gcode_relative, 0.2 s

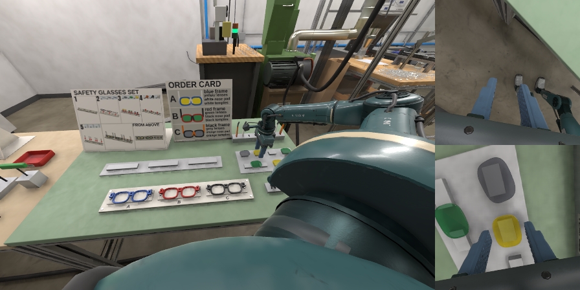R 353 -531 30, 2 1 -100, 82 -57 1, 49. L 461 324 131, 0 0 -100, -9 -100 0, 32. Base. Head -40 42. Camera 94 -53 525, 57 -47 -67, -64 -77 0

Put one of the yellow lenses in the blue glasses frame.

T1 G91 G1 X0.0 Y0.0 Z0.0 A0.0 B0.0 C0.0 S33.5
